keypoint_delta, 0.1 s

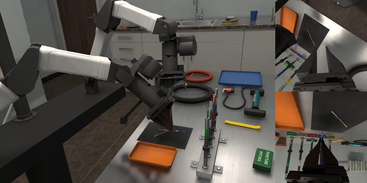R 70 396 619, 71 68 -18, 28 -3 96, 2. L 48 342 753, -6 94 -33, -19 31 93, 26. Camera 449, -3 39 92, 100 8 0

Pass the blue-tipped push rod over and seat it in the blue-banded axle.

R484467515517491537509490529 L504480517495491465490478470
